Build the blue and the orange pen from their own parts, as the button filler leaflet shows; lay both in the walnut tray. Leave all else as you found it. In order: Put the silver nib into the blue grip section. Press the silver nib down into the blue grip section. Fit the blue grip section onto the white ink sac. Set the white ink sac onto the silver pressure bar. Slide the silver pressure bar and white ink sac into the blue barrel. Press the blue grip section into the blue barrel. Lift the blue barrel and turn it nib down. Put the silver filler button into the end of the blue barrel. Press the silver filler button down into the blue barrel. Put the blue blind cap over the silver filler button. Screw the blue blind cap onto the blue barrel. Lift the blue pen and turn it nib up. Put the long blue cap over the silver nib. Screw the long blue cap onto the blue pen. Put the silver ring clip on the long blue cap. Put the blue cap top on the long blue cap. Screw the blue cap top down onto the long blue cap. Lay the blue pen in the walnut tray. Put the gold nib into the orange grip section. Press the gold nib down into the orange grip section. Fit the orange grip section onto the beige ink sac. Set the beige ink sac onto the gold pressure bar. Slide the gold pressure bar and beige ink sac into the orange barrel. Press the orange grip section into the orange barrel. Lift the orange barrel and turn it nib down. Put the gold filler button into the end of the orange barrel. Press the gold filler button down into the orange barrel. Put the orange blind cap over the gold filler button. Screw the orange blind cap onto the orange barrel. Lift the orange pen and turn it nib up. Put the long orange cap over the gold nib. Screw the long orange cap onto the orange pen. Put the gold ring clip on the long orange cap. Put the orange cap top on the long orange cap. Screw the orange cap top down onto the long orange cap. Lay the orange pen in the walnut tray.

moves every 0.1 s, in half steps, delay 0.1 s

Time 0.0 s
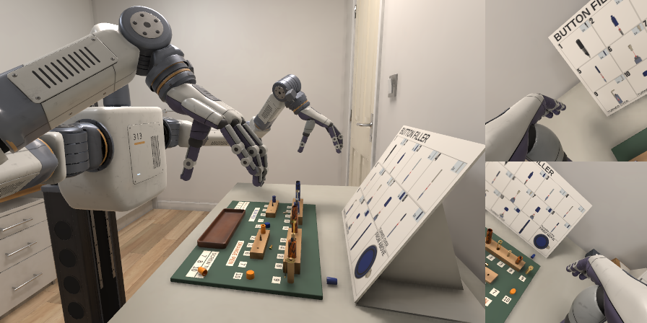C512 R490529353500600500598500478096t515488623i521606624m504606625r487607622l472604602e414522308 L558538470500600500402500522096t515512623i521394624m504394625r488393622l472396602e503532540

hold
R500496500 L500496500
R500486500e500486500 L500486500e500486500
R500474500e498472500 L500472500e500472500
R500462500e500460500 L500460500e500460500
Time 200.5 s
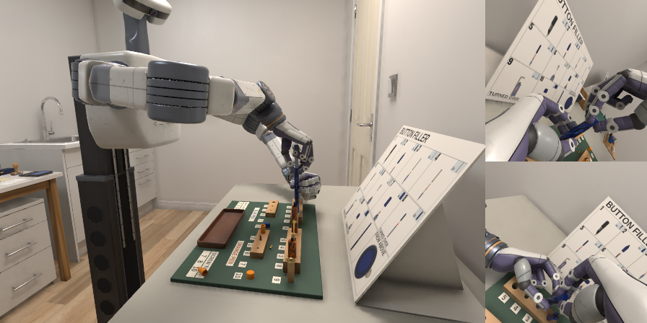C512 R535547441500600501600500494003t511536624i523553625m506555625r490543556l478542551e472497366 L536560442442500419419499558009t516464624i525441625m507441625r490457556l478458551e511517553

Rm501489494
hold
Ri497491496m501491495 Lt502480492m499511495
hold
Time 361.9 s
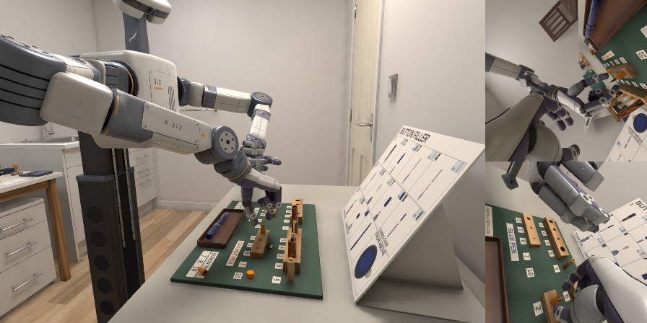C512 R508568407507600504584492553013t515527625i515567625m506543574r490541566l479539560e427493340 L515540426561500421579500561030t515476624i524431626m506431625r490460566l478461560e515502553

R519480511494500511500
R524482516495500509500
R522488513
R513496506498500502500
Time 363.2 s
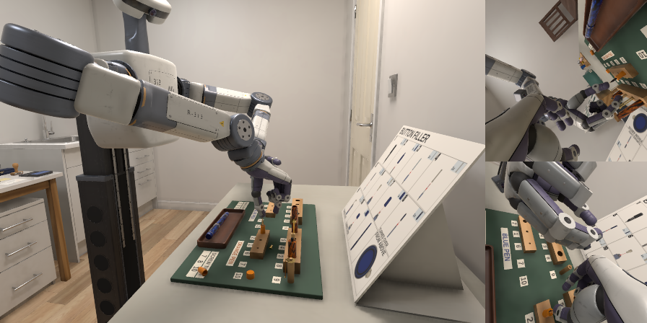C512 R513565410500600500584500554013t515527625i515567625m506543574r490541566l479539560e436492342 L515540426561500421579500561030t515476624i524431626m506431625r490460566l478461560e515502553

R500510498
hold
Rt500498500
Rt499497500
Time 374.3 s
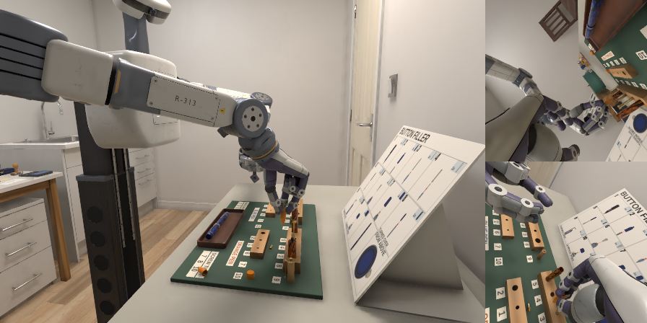C512 R521557389500600500584500554002t515537624i524551625m506557625r490543556l478542551e430487340 L515540426561500421579500561030t515476624i524431626m506431625r490460566l478461560e515502553

R518508470t500510497i499498499m499491496
R510508485
hold
Ri499497499
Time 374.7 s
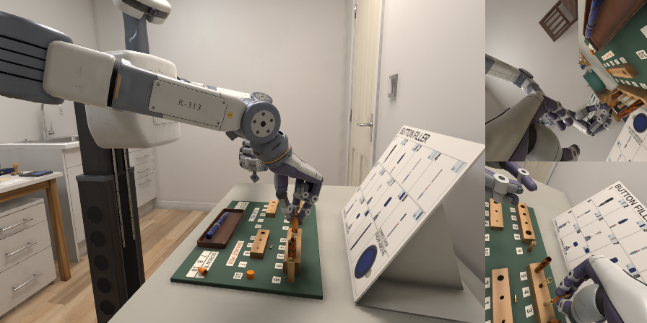C512 R523558385500600500584500554001t515538624i524551625m506556625r490543556l478542551e431488340 L515540426561500421579500561030t515476624i524431626m506431625r490460566l478461560e515502553

hold
Rt500510496m500491495
hold
R498502498
R496504497
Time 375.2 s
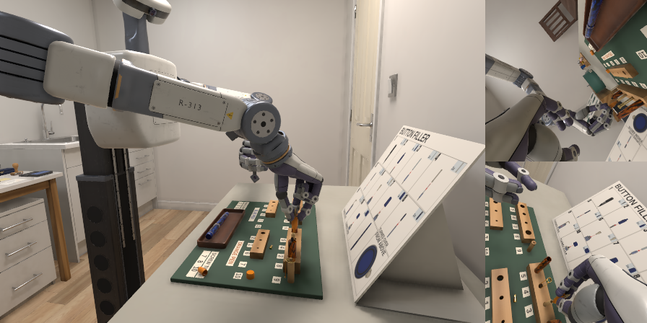C512 R523558385500600500584500554001t515538623i524551625m506556625r490543556l478542551e431488340 L515540426561500421579500561030t515476624i524431626m506431625r490460566l478461560e515502553

R496508499
R498508500
hold
hold
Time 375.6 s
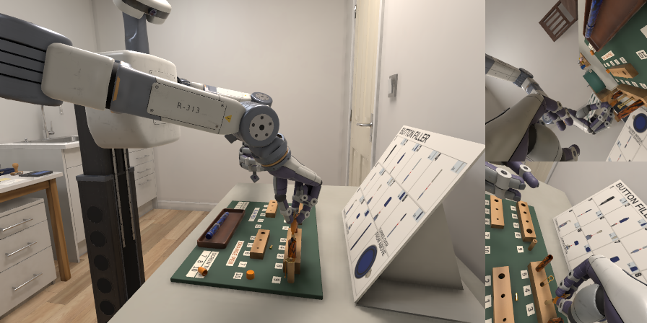C512 R523559384500600500584500554001t515538623i524551625m506556625r490543556l478542551e430488340 L515540426561500421579500561030t515476624i524431626m506431625r490460566l478461560e515502553

hold
R498502500502500502500
R498502498504500503500
hold
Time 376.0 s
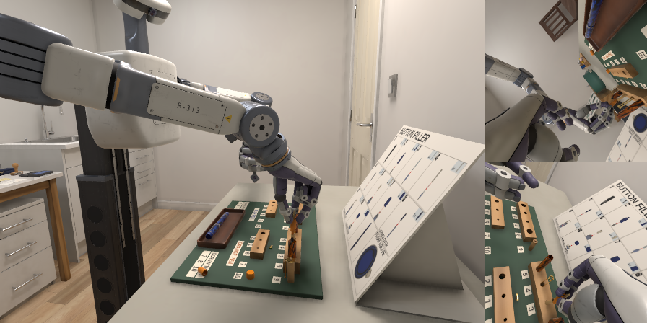C512 R522559384499600501584500554001t515538623i524551625m506556625r490543556l478542551e430488340 L515540426561500421579500561030t515476624i524431626m506431625r490460566l478461560e515502553

hold
hold
hold
R498502500500500498500
R498506500
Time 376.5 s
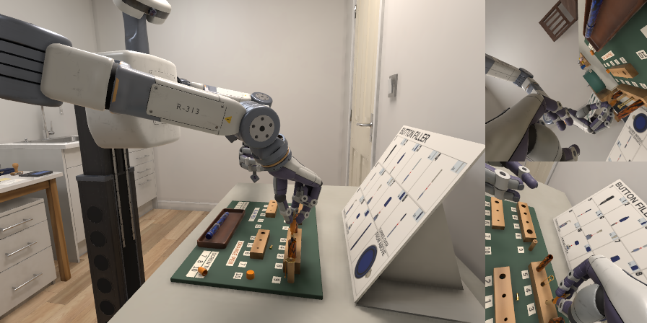C512 R522559384500600502584499554001t515538623i524551625m506556625r490543556l478542551e430489340 L515540426561500421579500561030t515476624i524431626m506431625r490460566l478461560e515502553

R498508502498500498500
R498512502498500498500
R498514500
Rt499509497
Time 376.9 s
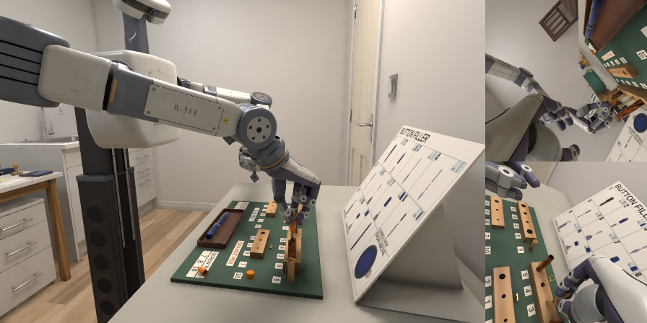C512 R522560385502600501584498554000t515538623i524551625m506556625r490543556l478542551e430489340 L515540427561500421579500561030t515476624i524431626m506431625r490460566l478461560e515502553

hold
hold
R499508496
R499504496
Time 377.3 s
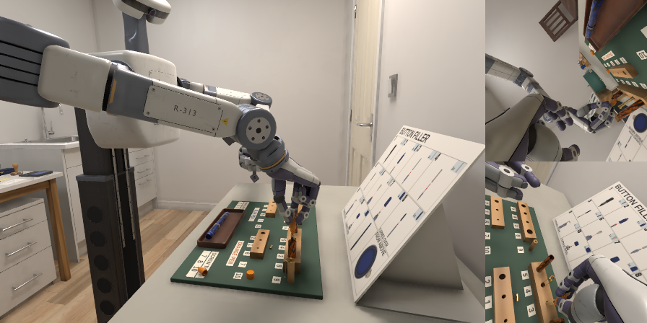C512 R522560384502600501584498554001t515538623i524551625m506556625r490543556l478542551e429489340 L515540427561500421579500561030t515476624i524431626m506431625r490460566l478461560e515502553

R500500498
R500496498
hold
R500498500
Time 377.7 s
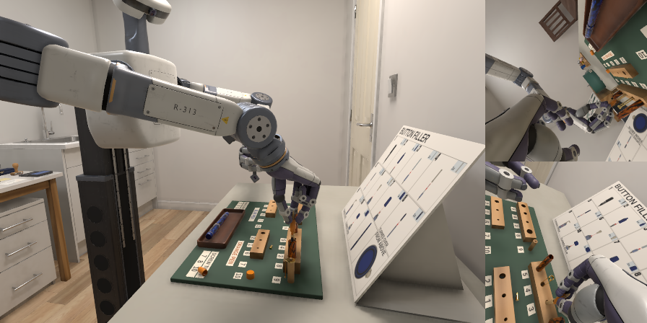C512 R522559384501600501584498554001t515538623i524551625m506556625r490543556l478542551e429489340 L515540426561500421579500561030t515476624i524431626m506431625r490460566l478461560e515502553

hold
hold
hold
hold
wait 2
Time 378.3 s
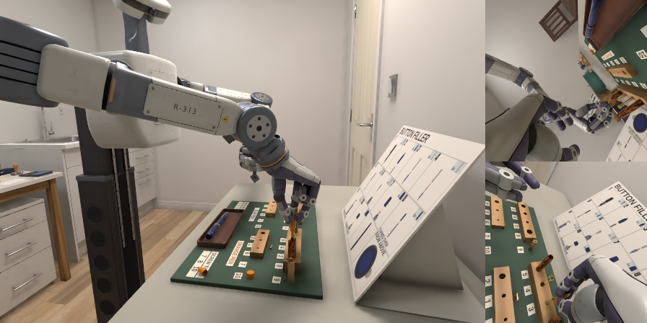C512 R522559384501600501584498554001t515538623i524551625m506556625r490543556l478542551e429489340 L515540426561500421579500561030t515476624i524431626m506431625r490460566l478461560e515502553

hold
R500500502500500498500
R501500506501500496500
hold
R502500502500500498500
hold
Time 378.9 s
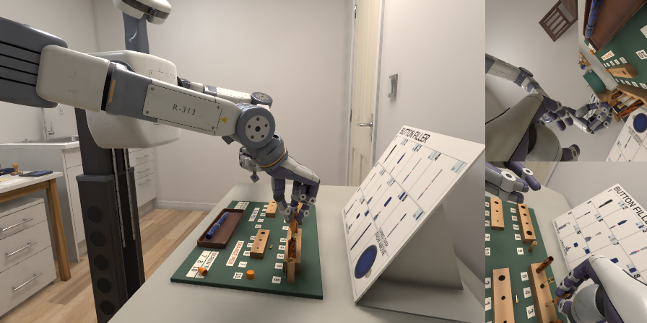C512 R522559385503600501584497554001t515538623i524551625m506556625r490543556l478542551e429489340 L515540426561500421579500561030t515476624i524431626m506431625r490460566l478461560e515502553

hold
R498500500500500498500
R498500498501500496500t498509497i499498499m500490495
R496502497501500494500
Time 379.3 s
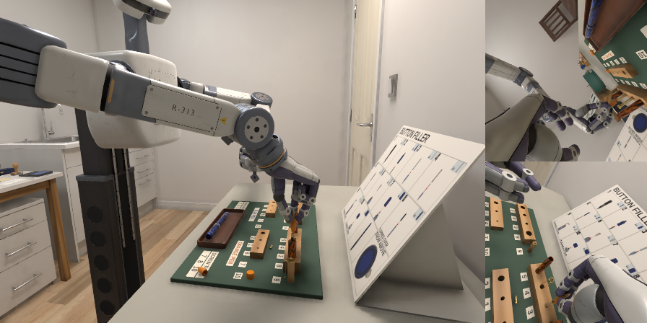C512 R522559385504600501584496554001t514538623i523551625m506556625r490543556l478542551e429489340 L515540426561500421579500561030t515476624i524431626m506431625r490460566l478461560e515502553

R498502500501500494500
R498506502
R500506500
R500506500t500510497i500499500
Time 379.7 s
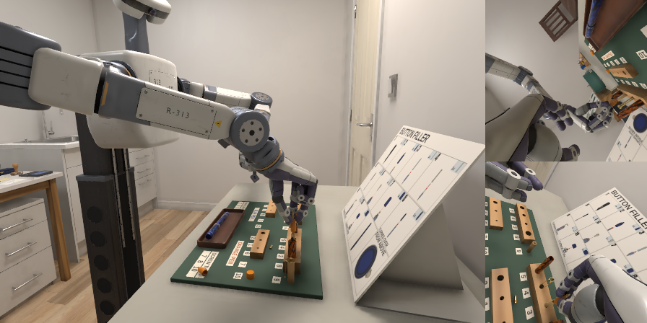C512 R522559385508600502584493554001t513537624i523550624m507556625r490543556l478542551e427489340 L515540426561500421579500561030t515476624i524431626m506431625r490460566l478461560e515502553

R500506500502500500500
hold
hold
hold
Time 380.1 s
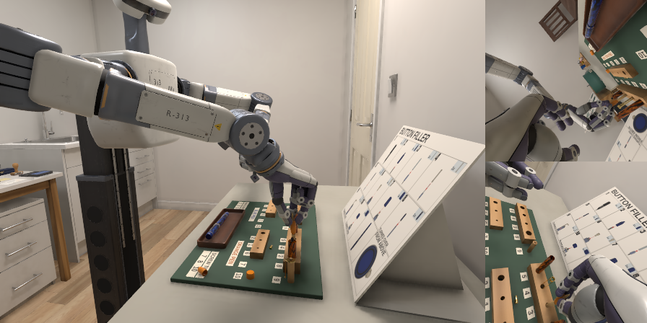C512 R522560385508600503584492554002t513537624i524551625m507556625r490543556l478542551e427490340 L515540426561500421579500561030t515476624i524431626m506431625r490460566l478461560e515502553

hold
hold
hold
Rt501511496
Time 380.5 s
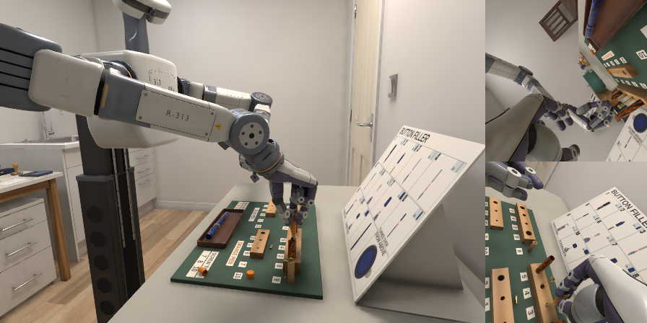C512 R522560385508600502584492554002t513537624i524551625m507556625r490543556l478542551e427490340 L515540426561500421579500561030t515476624i524431626m506431625r490460566l478461560e515502553

hold
hold
R500504500t501512496i499498499m499489494
R500510500t501513496m498488494
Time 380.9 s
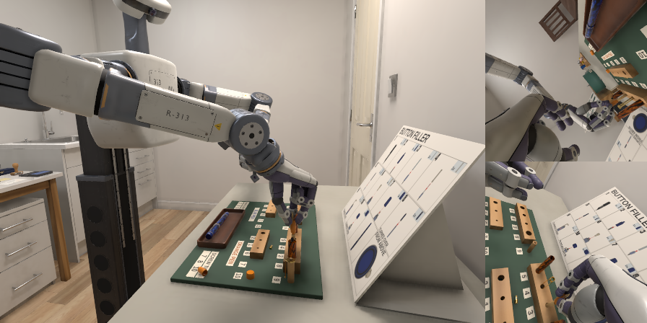C512 R522560385508600502584492554002t514537623i524551625m507556625r490543556l478542551e427490340 L515540426561500421579500561030t515476624i524431626m506431625r490460566l478461560e515502553

R500518500
R498522500i499497499
R498526500
R498526498
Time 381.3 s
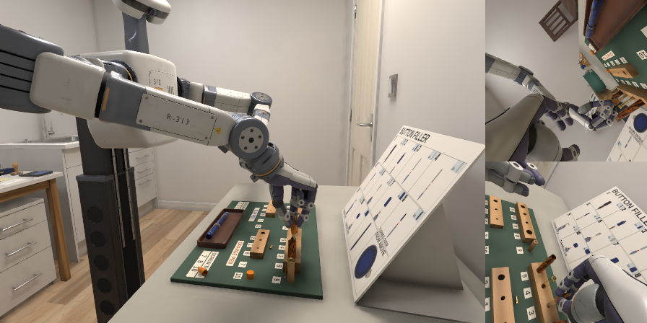C512 R522562385509600502584492554000t515539623i524551625m504555624r490543556l478542551e427490340 L515539427561500421579500561030t515476624i524431626m506431625r490460566l478461560e515502553

R498524498
hold
Rt499511496i499496498m501491496
hold
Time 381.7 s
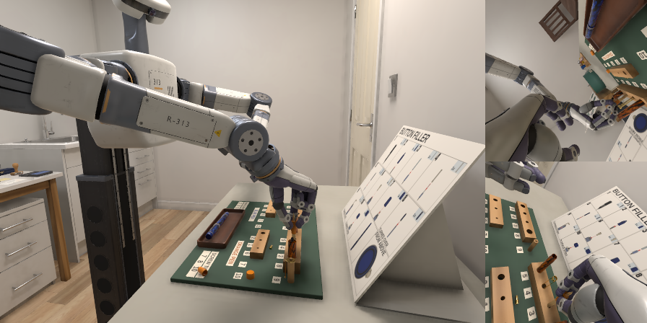C512 R523563385509600502584491554000t515539623i524551625m504555623r490543556l478542551e428491340 L515540427561500421579500561030t515476624i524431626m506431625r490460566l478461560e515502553

hold
R497514495t498509497i499497499m501492497
R496508497e504494501
R496502497
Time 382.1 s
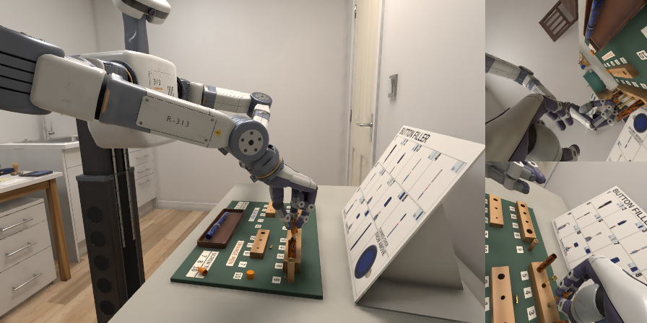C512 R522563385509600502584491554000t515539623i524552625m505555624r490543556l478542551e428491340 L515540427561500421579500561030t515476624i524431626m506431625r490460566l478461560e515502553

R498500500t497508497i498497499m500492496
R498500500
hold
Rt498508498m500492496
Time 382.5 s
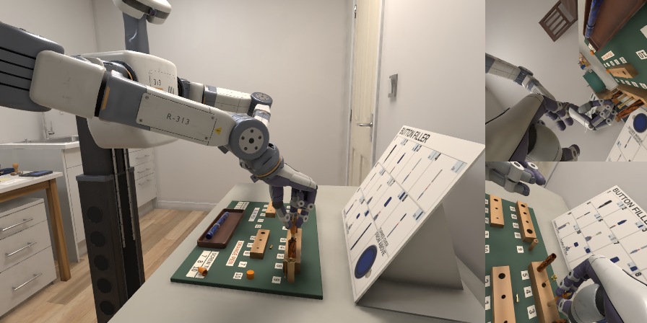C512 R522562385508600502584492554000t514538623i524551625m506556624r490543556l478542551e427490340 L515540426561500421579500561030t515476624i524431626m506431625r490460566l478461560e515502553

hold
hold
hold
hold
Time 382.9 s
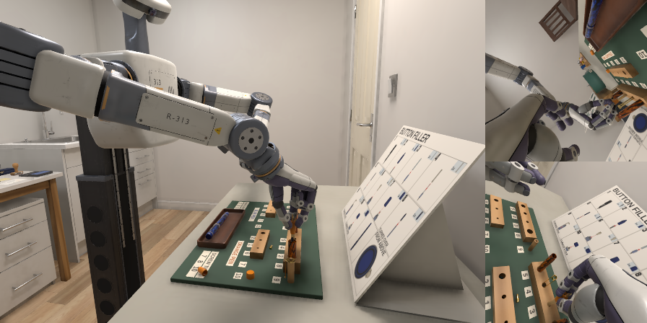C512 R522562385508600502584492554001t514538624i523551625m506556624r490543556l478542551e427490340 L515540426561500421579500561030t515476624i524431626m506431625r490460566l478461560e515502553

Rt500504498i500499499m500496498
Rt501500500i500501500m500499500
Rt500498500i500502500m500502500
Rt500496500i500504500m500504500
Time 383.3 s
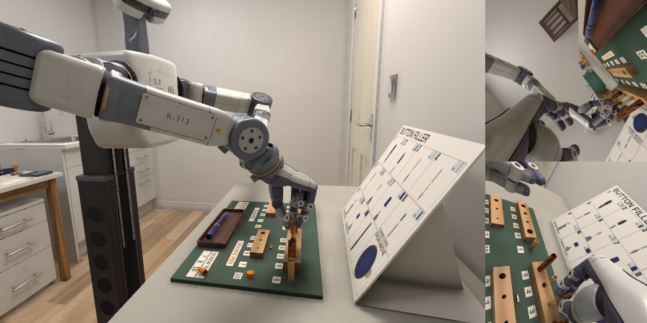C512 R522562385508600502584492554002t514537624i524552625m506557625r490543556l478542551e427490340 L515540426561500421579500561030t515476624i524431626m506431625r490460566l478461560e515502553

Rt500492500i501512500m500508500r500499502l500499501
Ri500514500m501509500r501496504l501497503
Ri499513500m501508500r500499505l500499504
Ri499509500r500499503l501499503
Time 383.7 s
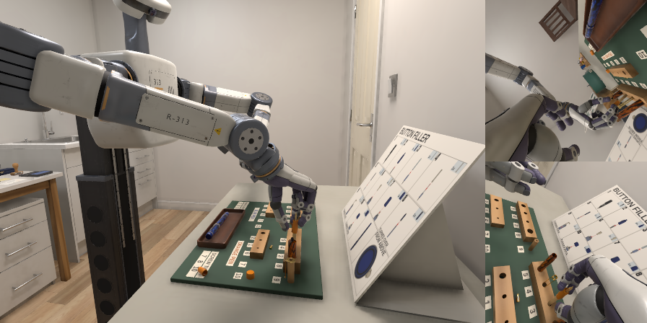C512 R522562385507600502584492554020t514530624i524563625m506566625r490541558l478540553e427490340 L515540426561500421579500561030t515476624i524431626m506431625r490460566l478461560e515502553

Ri499502501m501500501r500500506l500501504
Ri500497501m500496501l501499504
Rr500499504l501499504
Ri500496500r500500502
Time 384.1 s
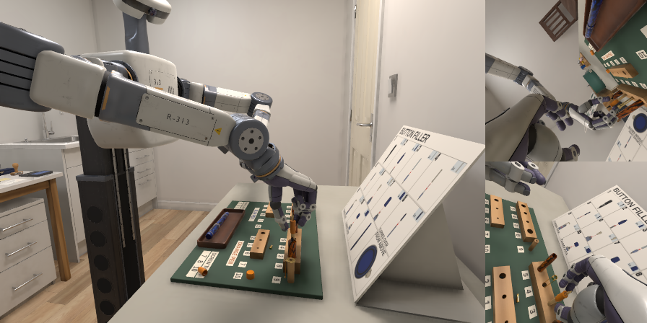C512 R522562385508600502584492554023t514529624i523567626m507566626r490540565l479539558e427490340 L515540426561500421579500561030t515476624i524431626m506431625r490460566l478461560e515502553

hold
R502498500
R504496499
R506496499
R504496499
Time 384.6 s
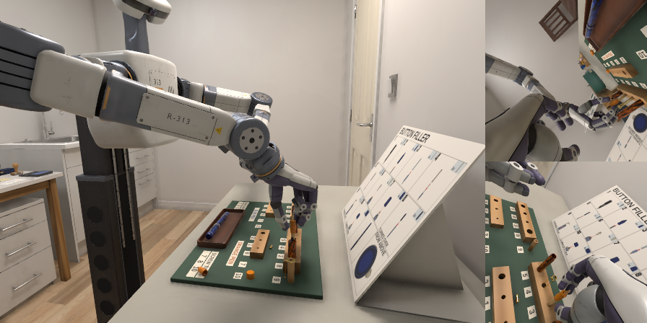C512 R523562385508600502584492554021t514529624i523564625m506565626r490540566l479539559e428490340 L515540426561500421579500561030t515476624i524431626m506431625r490460566l478461560e515502553

hold
hold
hold
R501500504497500506500
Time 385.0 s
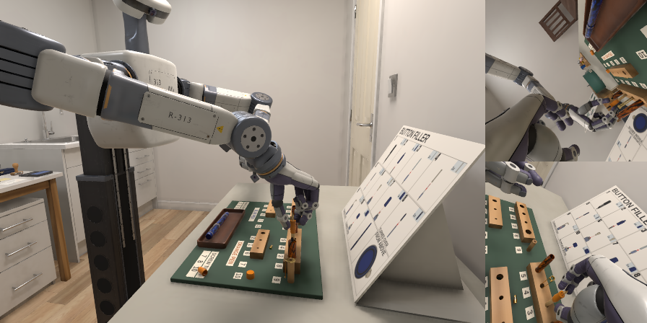C512 R523561385508600502584492554021t514529624i523564625m506565626r490540566l479539559e428489340 L515540426561500421579500561030t515476624i524431626m506431625r490460566l478461560e515502553

R503500507496500512500
R503502507496500512500
R501504504499500508500
R499504504499500504500
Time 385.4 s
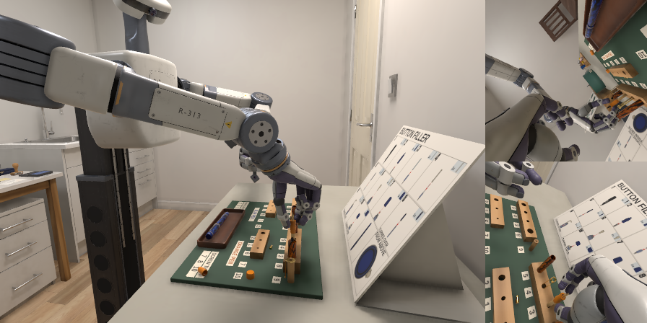C512 R523562386501600500584499554021t514529624i523564625m506565626r490540566l479539559e431489340 L515540426561500421579500561030t515476624i524431626m506431625r490460566l478461560e515502553

hold
R500500500
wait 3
Rt501504500i500495500m500494500
hold
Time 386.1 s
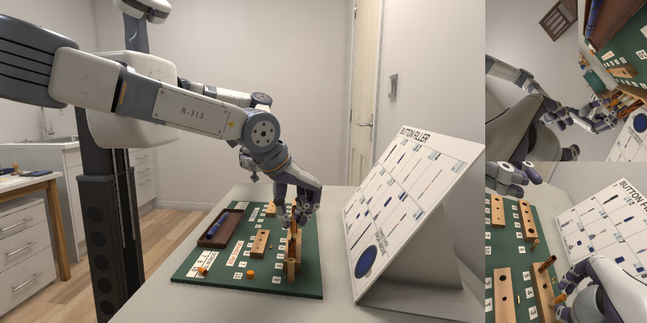C512 R523562386500600500584500554020t514529624i523564625m506565626r490540566l479539559e432489341 L515540426561500421579500561030t515476624i524431626m506431625r490460566l478461560e515502553

Ri500495500m500494500
Rt500503501i500494500m500494500
Rt500503501m500494500
Rt500504500i500494500m500494500
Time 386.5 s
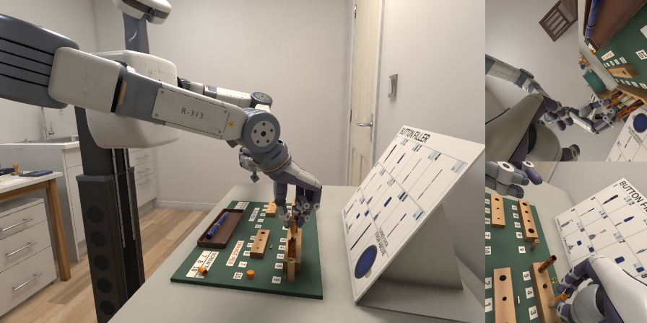C512 R523562386500600500584500554009t515533625i523557626m506556626r490540566l479539559e432489341 L515540426561500421579500561030t515476624i524431626m506431625r490460566l478461560e515502553

Rt500502499i500497500m500498499
Rt500507498i500498499m500497498r500500499
Rt501512496i499496498m499496497r500500497l500500498
Rt501513496m499495497l501500497
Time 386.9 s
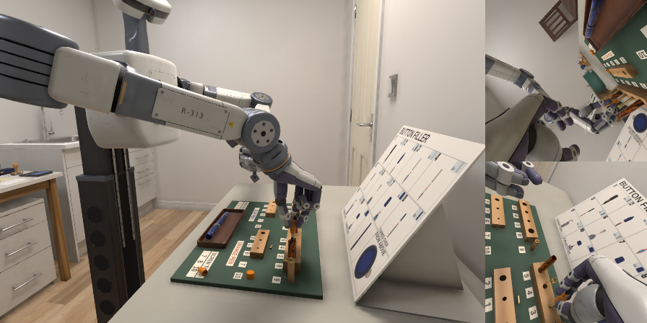C512 R523562386500600500584500554005t515534625i524554626m507554626r490540566l479539559e432489341 L515540426561500421579500561030t515476624i524431626m506431625r490460566l478461560e515502553

Rt501510497i499496498r500500497
Rt500510497i499495498r500500497l501501497
Rm500495498r500500497
Rr500500497l500500498
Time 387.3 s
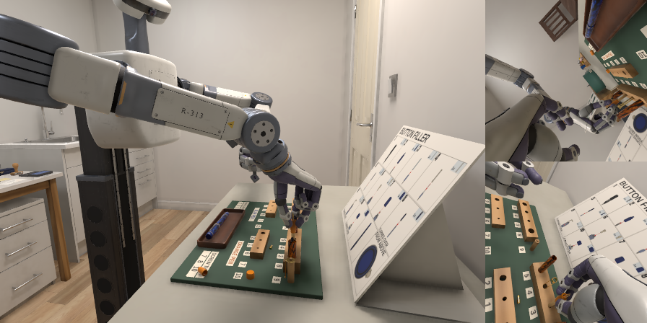C512 R523562386500600500584500554003t515536624i524554625m506554625r490540562l479539555e432489341 L515540426561500421579500561030t515476624i524431626m506431625r490460566l478461560e515502553

Rt501510497r500500497l500500498
hold
hold
R499498496r500501498l500501498
R499496494
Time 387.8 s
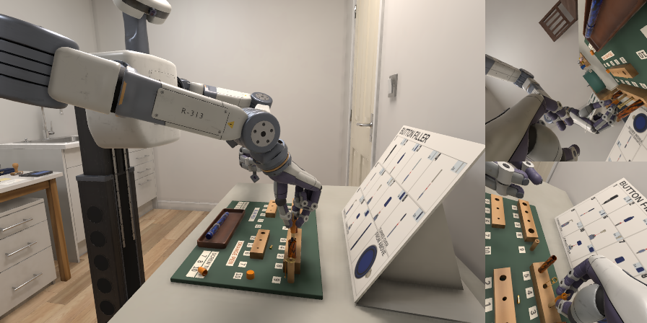C512 R523562386500600500584500554003t515536624i524554625m506554625r490540558l479540553e432489341 L515540426561500421579500561030t515476624i524431626m506431625r490460566l478461560e515502553

R499494494
R499492496r499501499l500501499
R500492498
R500494500
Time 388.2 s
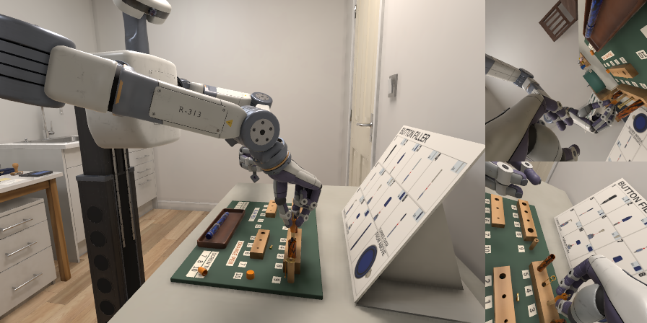C512 R523561385500600500584500554003t515536624i524554625m506554625r490541557l479541551e431489340 L515540426561500421579500561030t515476624i524431626m506431625r490460566l478461560e515502553

R500496500r500502499l500501500
hold
hold
hold
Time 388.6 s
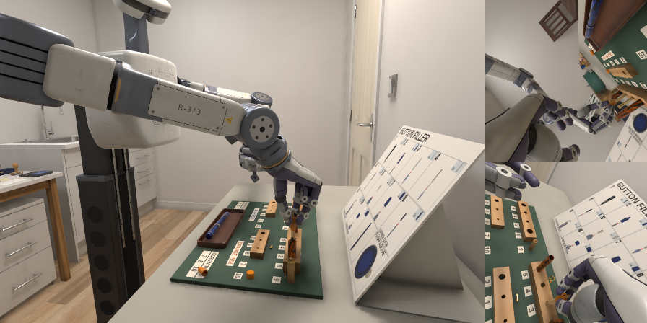C512 R523560385500600500584500554003t515536624i524554625m506554625r490543556l478542551e431488340 L515540426561500421579500561030t515476624i524431626m506431625r490460566l478461560e515502553

R500496500
R500488500
R500472502
R501456504
R504440513
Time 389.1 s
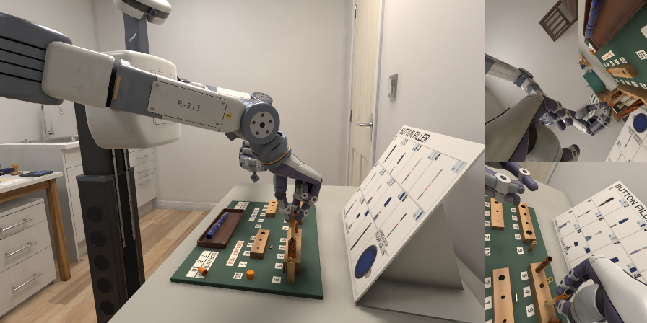C512 R523557385500600500584500554003t515536624i524554625m506554625r490543556l478542551e430488340 L515540426561500421579500561030t515476624i524431626m506431625r490460566l478461560e515502553

R507432523502500500500
R509442536e514480504
R510464540502500500500e518482505
R508486529e516490504
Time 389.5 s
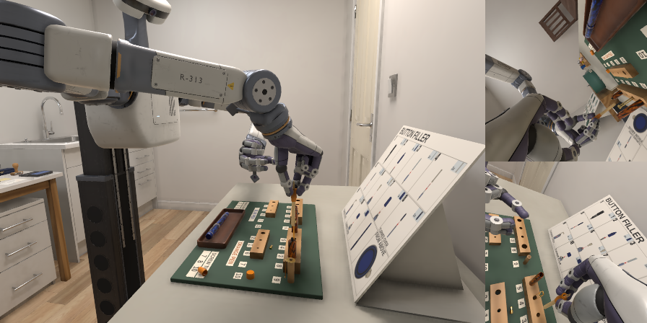C512 R524544391500600501584499554003t515536624i524554625m506554625r490543556l478542551e432483341 L515540426561500421579500561030t515476624i524431626m506431625r490460566l478461560e515502553

R506500515e512494504
R501504506e504502501
Re500502500
hold
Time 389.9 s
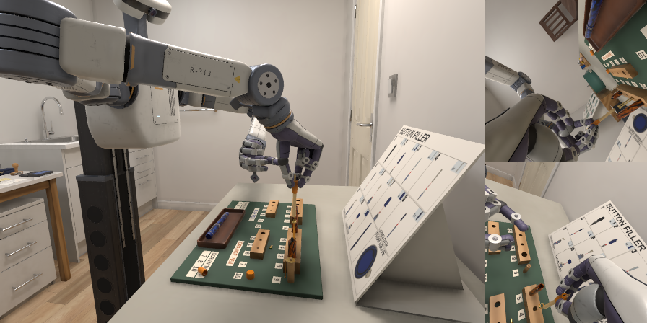C512 R525543394500600502584499554003t515536624i524554625m506554625r490543556l478542551e434483341 L515540426561500421579500561030t515476624i524431626m506431625r490460566l478461560e515502553

hold
hold
R502500502
R503502507
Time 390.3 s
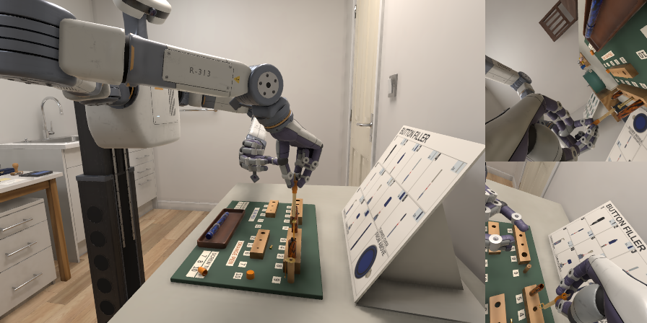C512 R525543394500600502584499554003t515536624i524554625m506554625r490543556l478542551e434483341 L515540426561500421579500561030t515476624i524431626m506431625r490460566l478461560e515502553

R503504507
R501504504
hold
hold
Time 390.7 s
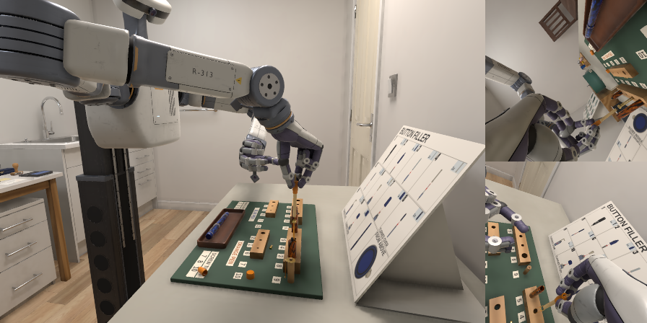C512 R526543395500600502584499554003t515536624i524554625m506554625r490543556l478542551e435483341 L515540426561500421579500561030t515476624i524431626m506431625r490460566l478461560e515502553

hold
R500502500
hold
R500504500
R500506498
R500510498
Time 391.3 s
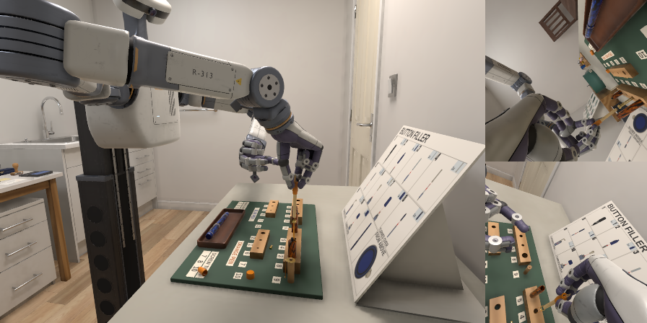C512 R526544395500600502584499554003t515536624i524554625m506554625r490543556l478542551e435483341 L515540426561500421579500561030t515476624i524431626m506431625r490460566l478461560e515502553

R500512500
R500510500
R500508500
hold
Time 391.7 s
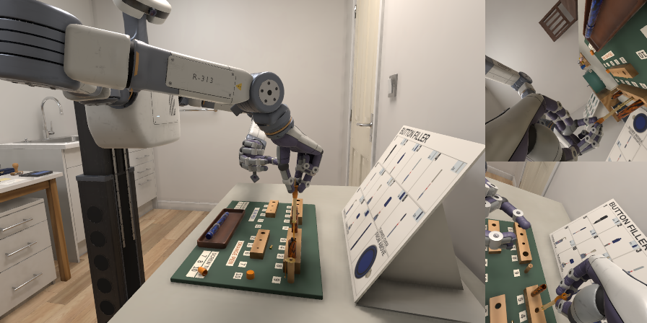C512 R526546395500600502584499554003t515536624i524554625m506554625r490543556l478542551e435484341 L515540426561500421579500561030t515476624i524431626m506431625r490460566l478461560e515502553

R498502500502500500500i498494498
hold
R500500500
hold
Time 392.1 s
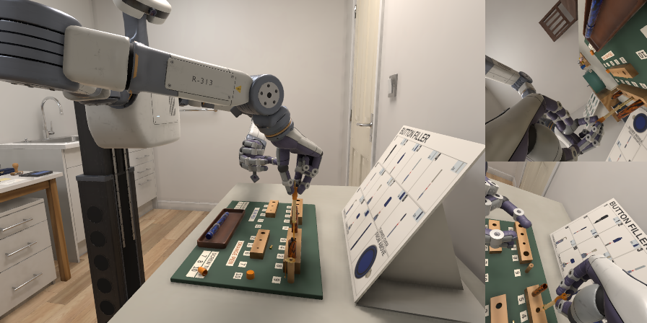C512 R525547395500600503584499554003t515536624i523554625m506554625r490543556l478542551e435484341 L515540426561500421579500561030t515476624i524431626m506431625r490460566l478461560e515502553

hold
hold
R498508498500500498500
R498518498503500496500
R497530495507500497500
